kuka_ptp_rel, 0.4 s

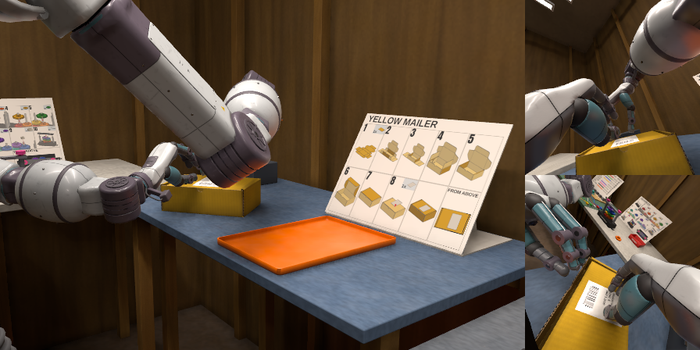R joints 56 17 -34 81 70 -92 -65, 696 -20 109, 1 2 -100, -20 98 2, 34, tips 22 31 153, 30 85 155, 6 85 154. L joints 38 24 -78 107 102 87 -72, 577 -42 127, 93 -1 -36, -35 -26 -90, 16, tips 21 -40 153, 30 -77 155, 6 -76 155. Torso joints 530. Base. Camera -427 -907 362, 83 53 -19, 54 -84 0

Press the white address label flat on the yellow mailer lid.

R: PTP_REL {A1 -1.46, A2 0.30, A3 -0.02, A4 -0.01, A5 -0.19, A6 1.26, A7 -1.04}
R: GRIP(34.4)
L: PTP_REL {A1 0.03, A2 0.00, A3 0.04, A4 -0.06, A5 0.07, A6 -0.05, A7 0.05}
L: GRIP(15.6)
